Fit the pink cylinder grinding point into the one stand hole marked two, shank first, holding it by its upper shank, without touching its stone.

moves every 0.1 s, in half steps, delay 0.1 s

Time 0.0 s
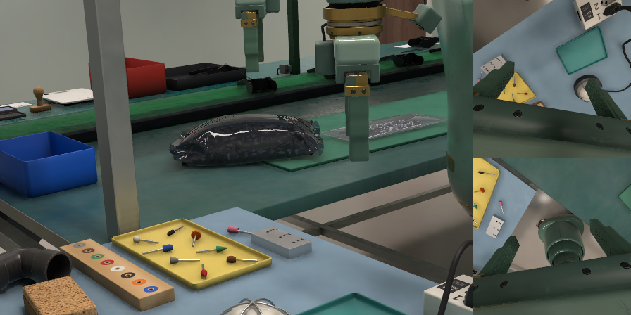C515 R507548577500600501509499600110e532496644 L534558472500600499490499400110e593493431

hold
Le498520493
L503500500e496548486
Le493566484
R503498500 Le490566487
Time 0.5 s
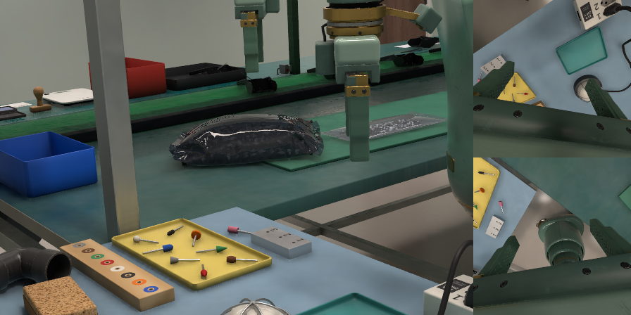C515 R507548576500600501509499600110e532496644 L534558472500600500490500400110e592502429

Le489558491
Le492546494
hold
Le491526498
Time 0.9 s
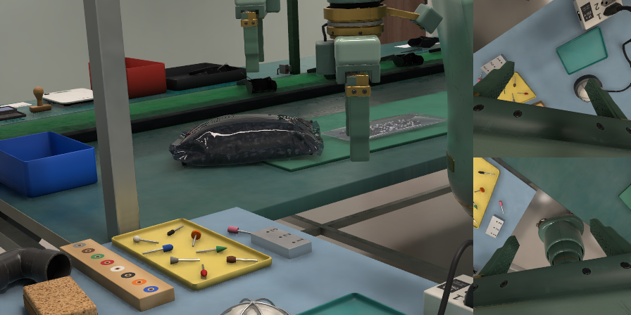C515 R507548576500600501509499600110e532496644 L534558472500600500490499400110e591511428

L502500501
hold
Le493512499
Le493514499
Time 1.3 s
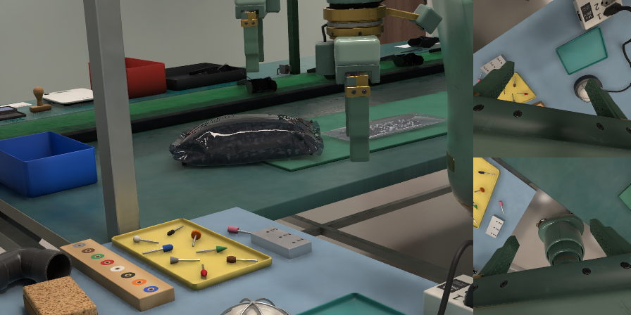C515 R507548577500600501509499600110e533496644 L534558472500600499491499400110e590514427

hold
Le494510501
Le494508501
Le494508501
Le494508501
Le494508501
Le494508501
Le494508501
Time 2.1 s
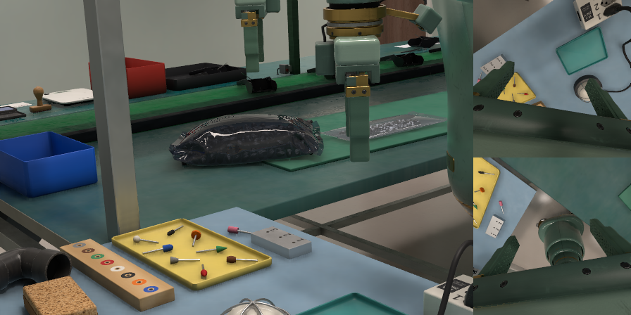C515 R507548577500600501509499600110e532496644 L534558472500600499491499400110e590515427

L500498503500504500460e494508498
L498498506500512500460e487512500
L493498512500522500460
L490500518500532500460e475512503
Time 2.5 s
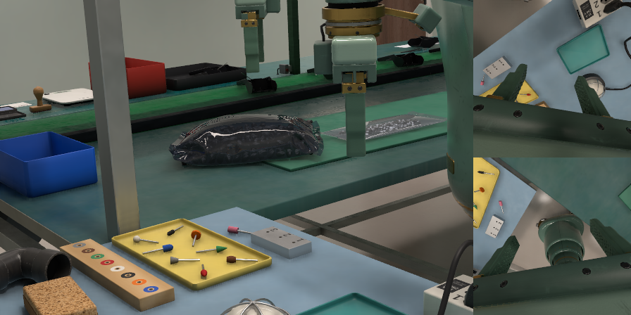C515 R507548577500600501509499600110e532496644 L533558473500600499482499402068e587517428

L488500524500544500460
L484500529500554500487
L482502532500562500500e457512509
L481502533499564502500e462492508
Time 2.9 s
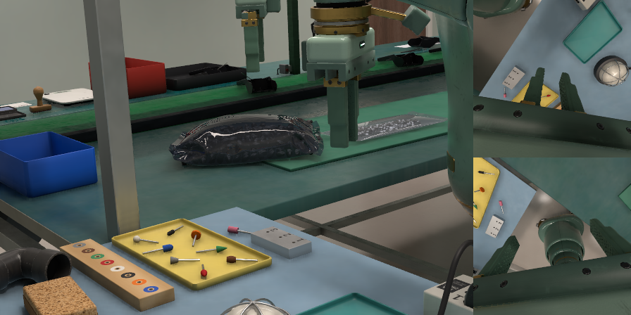C515 R507548577500600501509499600110e532496644 L530558478500600499451500413024e581520429

L481500536500562503500e464478509
L481500536502564501500e466466511
L479502535500564500500e466474511
L479504535502564501500
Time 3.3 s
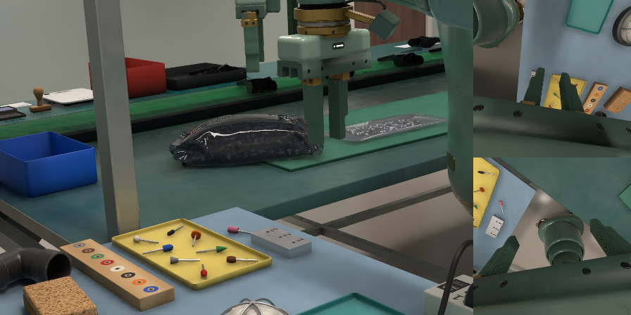C515 R507548577500600501509499600110e533496644 L525559487500600499413499451024e571515432

L482506537502564501500
L481506536502564501500
L480506538502564501500
L480508538502562501500
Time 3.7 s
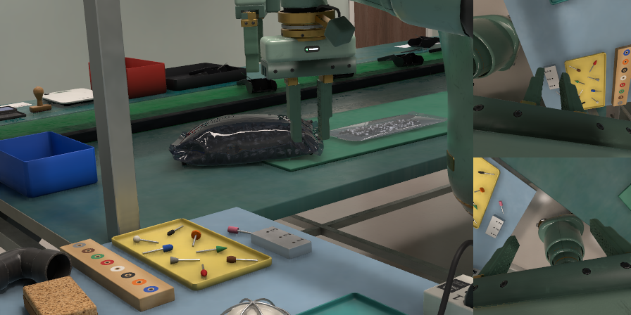C515 R507548577500600501509499600110e533496644 L521561495500600501400500497024e562516436

L480508538502562501500
L480510538501564498500
L481512539503564500500
L480514540503564500500
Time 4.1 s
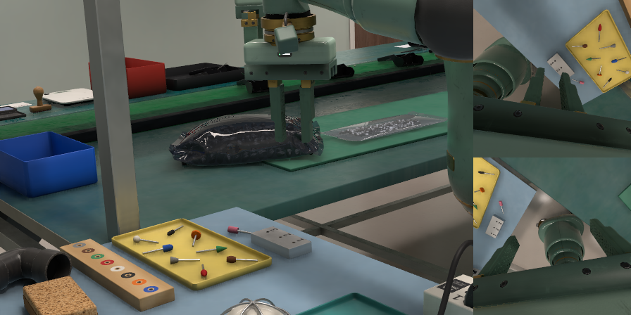C515 R507548577500600501509499600110e533496644 L516563503501600502410500543024e553519441

L478514539502564501500
L478518539502564501500
L480520540503564500500
L479522542503562497500
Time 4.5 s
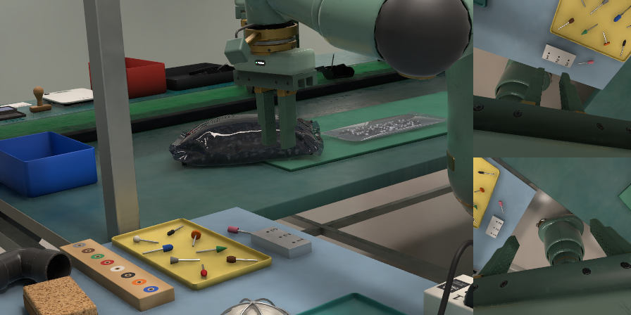C515 R507548577500600501509499600110e533496644 L512567511503600502440500580024e545524448

L477526543501564498500
L477532543501564498500
L477536543503564497500
L477544543501562496500
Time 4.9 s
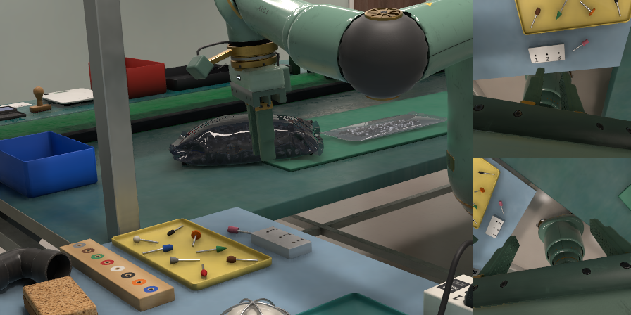C515 R507548577500600501509499600110e533496644 L506574521507600501484500599024e537531458

L477552543499560494500
L478556539499554494500
L481558533499546494500
L487554525499532494500
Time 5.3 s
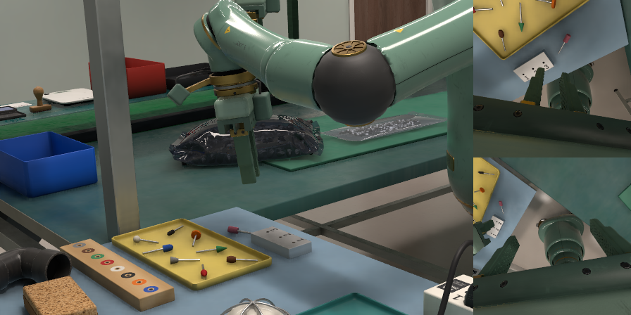C515 R507548577500600501509499600110e533496644 L502586529512599497525500597024e532541470

L492546519498522496500
L495534512498514499500
L498520506500506500500
L499508502
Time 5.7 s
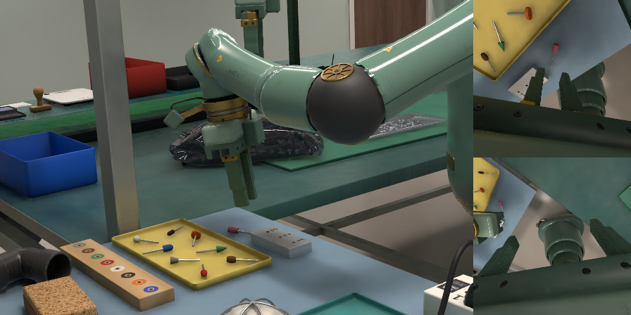C515 R507548577500600501509499600110e533496644 L500594532514599494536500593024e531546475

L500502500500500500500
hold
hold
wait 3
L503496500
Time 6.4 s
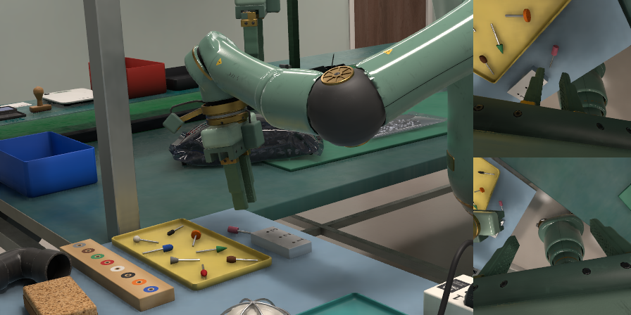C515 R507548577500600501509499600110e533496644 L500594532514599494536500593024e531546475

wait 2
L500500500
hold
L500508500
L501520498
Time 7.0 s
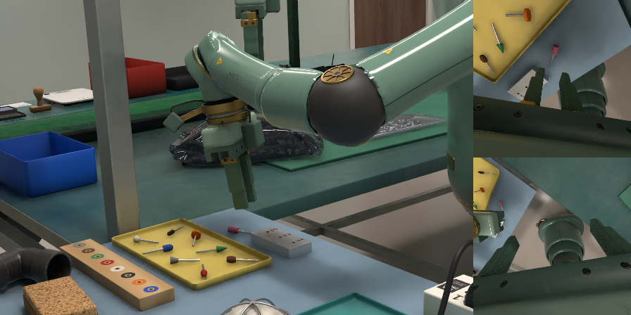C515 R507548577500600501509499600110e533496644 L500594532514599494536500593024e532547475

L501530498
L498536499500502500500
L498534499
L501528498
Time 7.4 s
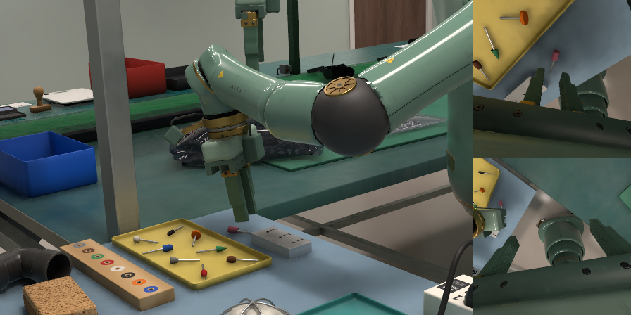C515 R507548577500600501509499600110e533496644 L500600532515599494537500593024e533550476

L503518500
L500510500
L500504500
hold
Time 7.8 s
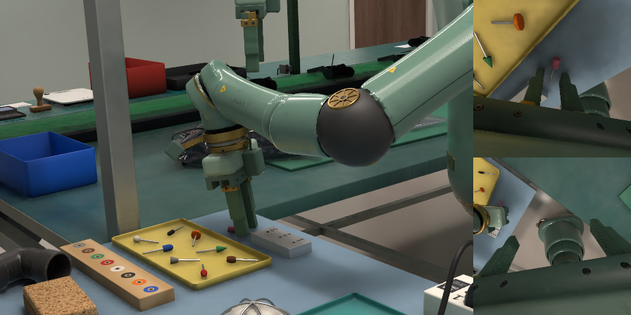C515 R507548577500600501509499600110e533496644 L500605532515599494537500593024e534553477

hold
L502498501500500503475
hold
L501500498500500500500
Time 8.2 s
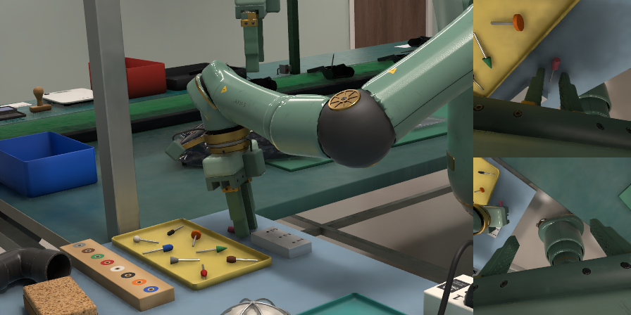C515 R507548577500600501509499600110e533496644 L500605532513599494537500593007e534554477

hold
L500498500
L502490501500498500500
L504478501502494501500
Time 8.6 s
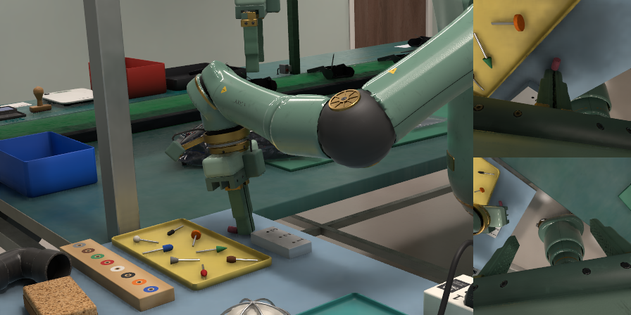C515 R507548577500600501509499600110e533496644 L500604532514599495536500593002e534553477

L509468502500488503500
L513466503501482506500
L516470505502474510500
L518474507504470511500
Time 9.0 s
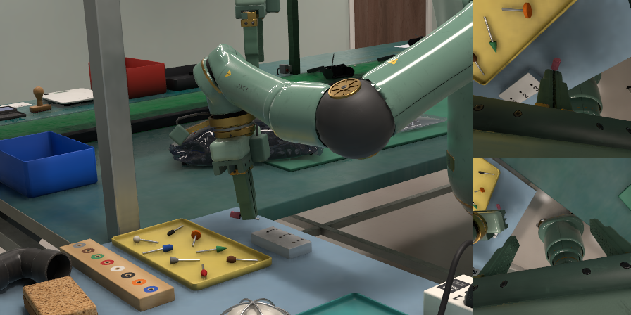C515 R507548577500600501509499600110e533496644 L502597533509600497524500597002e534549473

L516478505503468513500
L513484503502468517500e508500481
L512488502502470520500
L510490500499472520500
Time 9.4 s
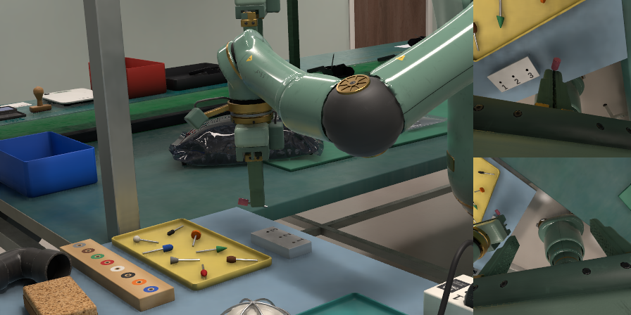C515 R507548577500600501509499600110e532496644 L505594534497600500500500600002e536549468

L508490499498472522500
L507492498497472523500
L505494494495474525500
L504496493494474523500
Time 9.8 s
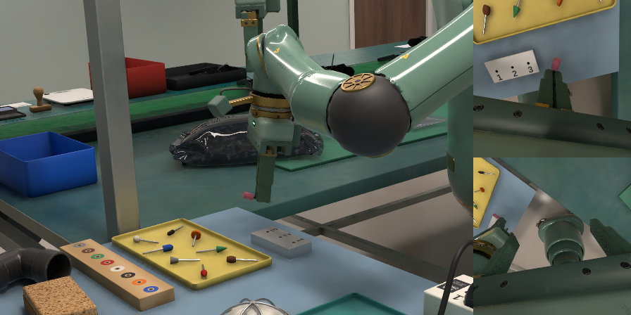C515 R507548577500600501509499600110e533496644 L506592533480598496480500598002e536547466

L504496493493474525500
L504496493490476525500
L503498490488478527500
L503498487487478525500
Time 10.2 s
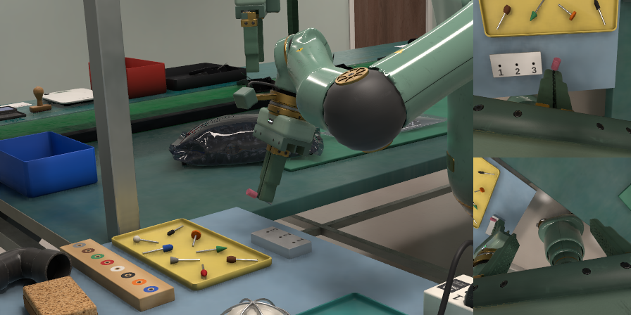C515 R507548577500600501509499600110e532496644 L507592531464592485462500592002e535546468

L504498485487478525500
L506500487487478525500
L506500487484478526500
L506500487483478524500e465454543
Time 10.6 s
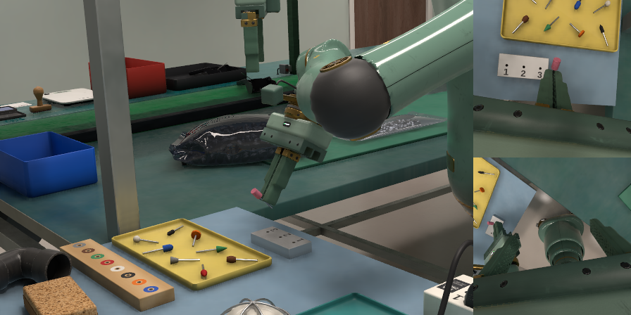C515 R507548577500600501509499600110e532496644 L508592528451582470447500585002e530542473

L504500485483478524500e459436557
L505500484483480524500e459428570
L508502484481480523500e463428583
L508502484479478522500e471432598
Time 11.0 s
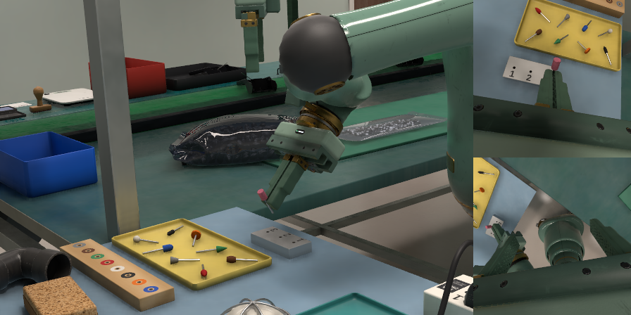C515 R507548577500600501509499600110e532496644 L509593525443566452436500577002e522528487

L510502485478480521500e482446604
L513502485478480521500e490464603
L513504485478480521500e499480602
L513506487476482519500e505492598
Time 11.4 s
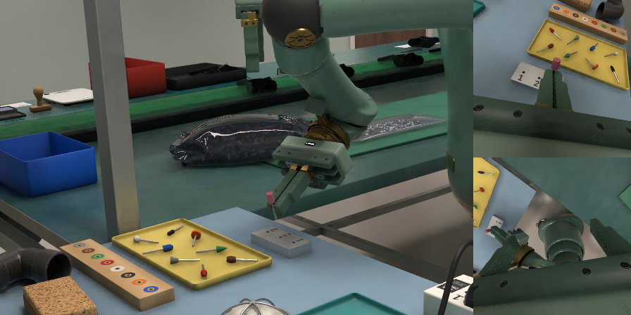C515 R507548577500600501509499600110e532496644 L511594521441547434425500567002e520519509

L512506492478484518500e510502589
L511506493482486516500e511508571
L509504495486488511500e511510550
L507504495488492508500
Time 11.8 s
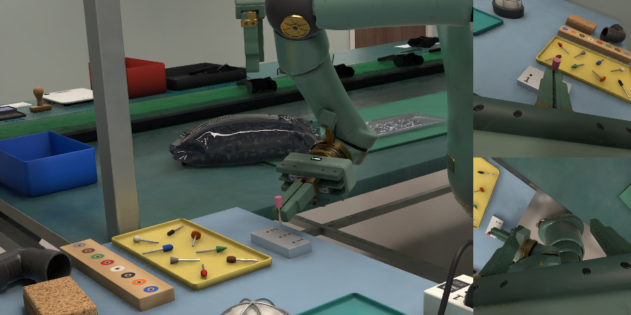C515 R507548577500600501509499600110e532496644 L513595519444529422419500558002e522520525

L505502497493494505500
hold
hold
hold
L500502497
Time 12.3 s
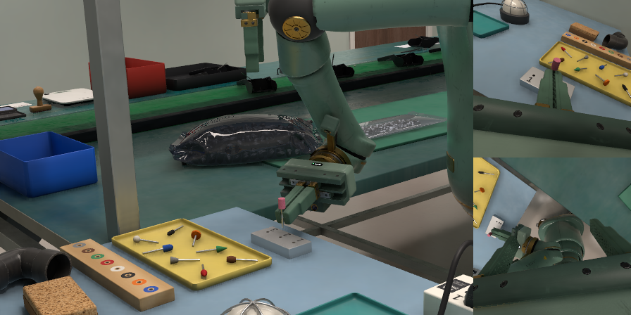C515 R507548577500600501509499600110e532496644 L513595519446526420417500556002e523521527

L498504493501500498500
L496506492
L496506492503500500500
L497504495503502500500
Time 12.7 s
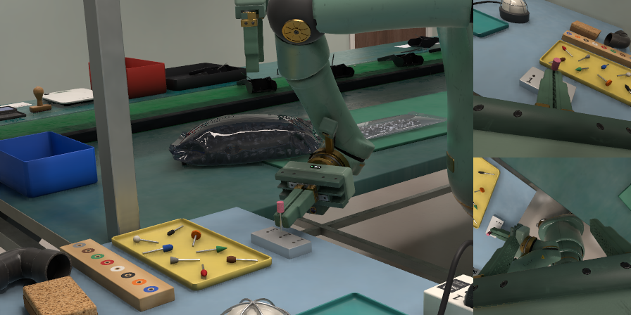C515 R507548577500600501509499600110e532496644 L512597517446527420417500556002e522522525

L500504497
L501504498
L500504500
L502504501
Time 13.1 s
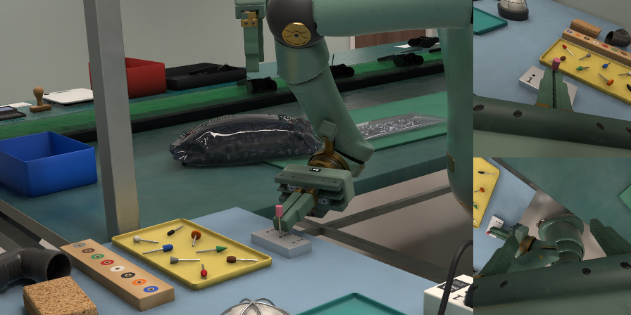C515 R507548577500600501509499600110e532496644 L512597517445528421418500557002e522523524

L502504501
L500504500
L501504498
hold
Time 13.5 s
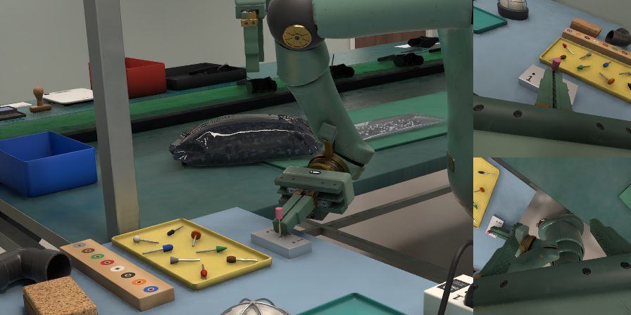C515 R507548577500600501509499600110e532496644 L512599517445528421418500557002e522524524

hold
hold
L502500501500498500540
L502500501500498500540
L500498500500500500540
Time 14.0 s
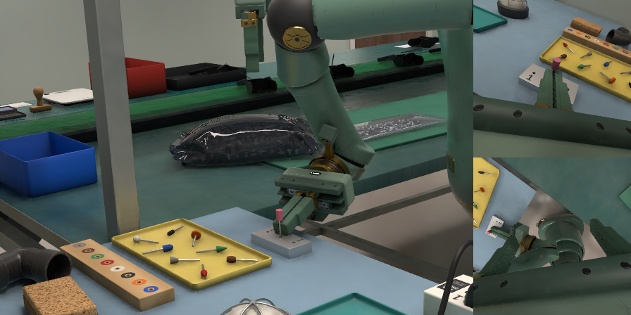C515 R507548577500600501509499600110e532496644 L512599517446528421417500556028e522524524

L500498500500502500513
hold
hold
L503496503
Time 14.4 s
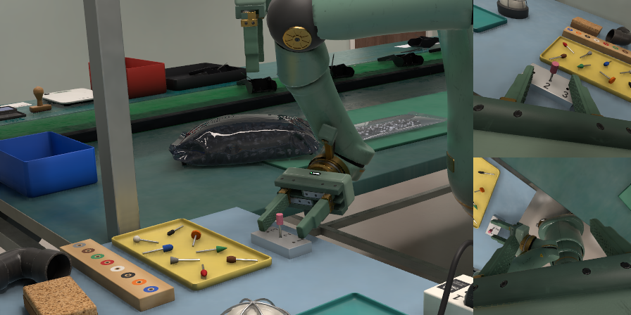C515 R507548577500600501509499600110e532496644 L512599517445528421418500557055e522524524

L511488514
L521478528
L530464540
L530452545
